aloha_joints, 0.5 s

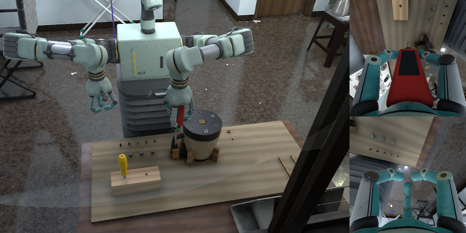R joints 128 50 -105 131 -95 104 -33, 343 -217 276, 0 0 -100, -24 -97 0, 17, tips 0 -17 132, 14 8 132, -14 8 132. L joints 120 18 -100 86 -98 111 -118, 496 57 326, 0 -1 -100, -84 -54 0, 39, tips 0 31 146, 23 -14 146, -20 -12 145. Torso joints 303. Base. Camera 1312 -104 1046, -75 14 -65, 16 99 3
[2.097, 0.312, -1.753, 1.495, -1.708, 1.945, -2.057, 0.27, 0.000, 0.031, 0.146, 0.023, -0.014, 0.146, -0.020, -0.012, 0.145, 2.233, 0.881, -1.831, 2.285, -1.666, 1.821, -0.568, 0.12, 0.000, -0.017, 0.132, 0.014, 0.008, 0.132, -0.014, 0.008, 0.132, 0.303, 0.000, 0.000, 0.000]

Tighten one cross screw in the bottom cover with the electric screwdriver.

[2.240, 0.610, -1.813, 1.690, -1.697, 2.051, -2.216, 0.17, 0.000, -0.001, 0.129, -0.015, 0.011, 0.116, 0.018, 0.007, 0.117, 2.233, 0.881, -1.832, 2.285, -1.667, 1.822, -0.569, 0.12, 0.000, -0.017, 0.132, 0.015, 0.008, 0.132, -0.014, 0.008, 0.132, 0.303, 0.000, 0.000, 0.000]
